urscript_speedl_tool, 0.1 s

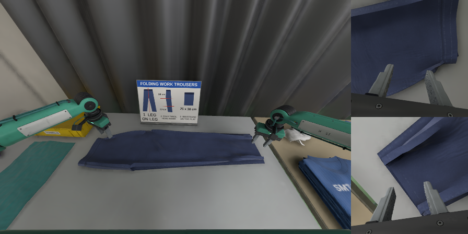R 465 549 392, -2 100 0, -91 -2 42, 49. L -379 498 415, 0 100 1, -90 0 43, 54. Base. Head 0 42. Camera 630, 0 67 74, 100 0 0

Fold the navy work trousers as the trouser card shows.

speedl(in_tool([-0.034, 0.010, 0.016, -0.06, -0.03, -0.59]), a=5) # right
rq_move(135) # right
speedl(in_tool([0.074, 0.080, -0.005, 0.00, 0.00, -0.63]), a=5) # left
rq_move(130) # left
set_base([0.000, 0.000, 0.00])
set_head([0.00, 0.00])
